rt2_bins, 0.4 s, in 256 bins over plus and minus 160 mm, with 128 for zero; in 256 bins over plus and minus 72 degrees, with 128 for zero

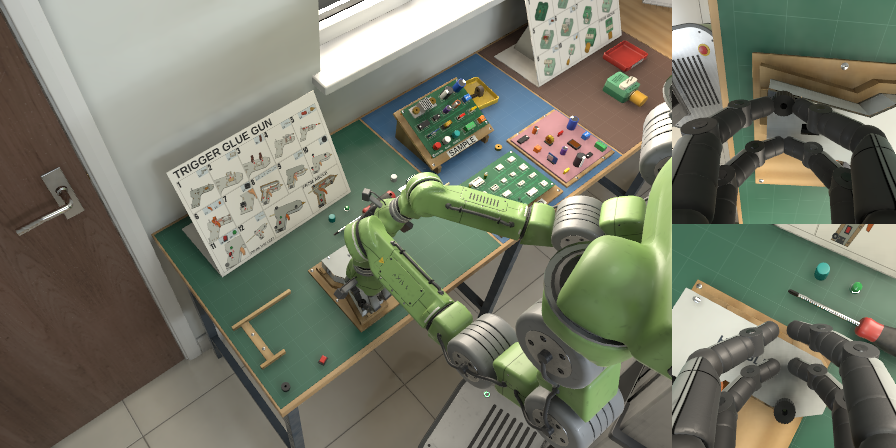R 574 -58 819, 52 13 -85, 25 -97 1, 6, tips 18 -11 147, 18 10 146, -18 11 147, -18 -11 147. L 465 79 810, -1 -7 -100, 98 -21 0, 13, tips 18 14 146, 18 -15 146, -18 -5 143, -18 5 142. Base. Camera 122 643 2009, 36 -46 -81, -80 -61 0

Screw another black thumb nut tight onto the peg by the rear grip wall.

0 128 128 128 128 128 128 244 128 128 128 128 128 128 128 128 128 128 128 128 125 130 128 128 128 101 255 128 127 128 128 128 129 128 128 128 128 128 129 128 128 128
